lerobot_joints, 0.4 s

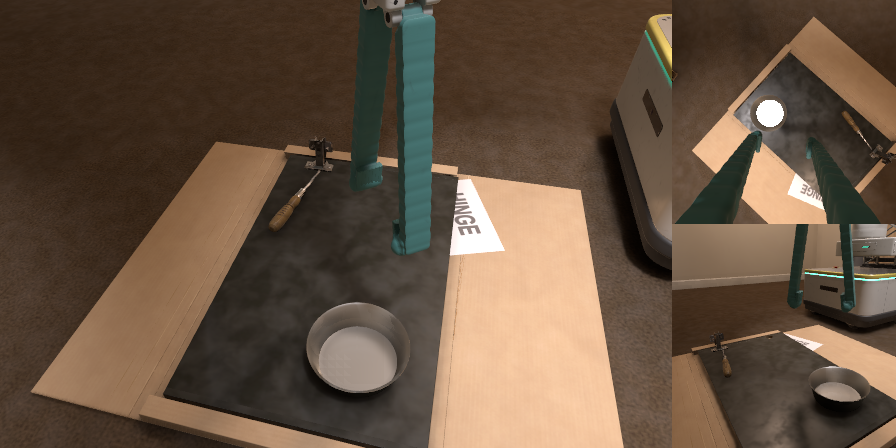R joints -31 47 107 3 27 -7, 753 429 250, -2 1 -100, 58 -82 -2, 112. Torso joints 33. Camera 691 913 681, 19 -70 -69, -97 -24 -2
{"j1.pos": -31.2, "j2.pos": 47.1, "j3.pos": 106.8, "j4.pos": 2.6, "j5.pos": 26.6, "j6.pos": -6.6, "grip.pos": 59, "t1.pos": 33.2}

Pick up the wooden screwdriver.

{"j1.pos": -25.1, "j2.pos": 50.8, "j3.pos": 100.2, "j4.pos": 0.4, "j5.pos": 29.0, "j6.pos": -25.5, "grip.pos": 29, "t1.pos": 33.2}
